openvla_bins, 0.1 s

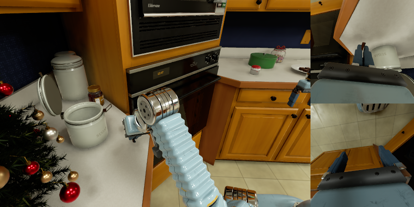R 742 1 805, 0 86 51, -100 0 0, 94. L -75 105 534, -36 45 82, -90 7 -44, 8. Camera 1335, 0 -86 -51

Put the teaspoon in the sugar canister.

128 128 128 128 128 128 255 124 113 118 116 130 154 0
